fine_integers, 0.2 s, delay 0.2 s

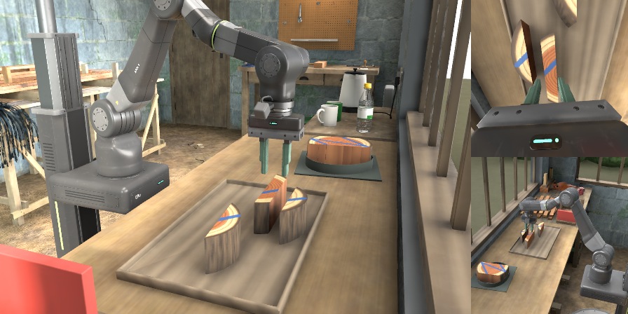R 639 -210 122, 0 0 -100, -100 -2 0, 35. Base. Camera 861 -1008 402, -35 89 -29, 93 37 0
63871,-20955,12160,22473,-21922,-68,3488,0,0,0

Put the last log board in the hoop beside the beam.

63805,-20844,11577,22469,-21926,-67,4688,3,-4,0
